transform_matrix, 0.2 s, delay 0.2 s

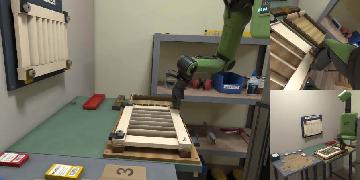R 193 -343 71, 0 10 -99, -37 -92 -9, 35, tips 15 21 125, 23 68 124, 6 73 125, -10 40 66. Base. Camera 745 459 364, -37 -90 -23, -93 37 4
matrix: 0.928 -0.372 0.005 0.193 -0.370 -0.923 0.100 -0.343 -0.033 -0.094 -0.995 0.071; gripper: 0.035; thumb: 0.015 0.021 0.125; index: 0.023 0.068 0.124; middle: 0.006 0.073 0.125; ring: -0.010 0.040 0.066
base: 0.000 0.000 0.000

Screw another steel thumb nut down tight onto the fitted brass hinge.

matrix: 0.935 -0.354 0.008 0.205 -0.353 -0.931 0.099 -0.347 -0.027 -0.095 -0.995 0.070; gripper: 0.040; thumb: 0.014 0.020 0.125; index: 0.026 0.078 0.126; middle: 0.007 0.073 0.126; ring: -0.010 0.040 0.065
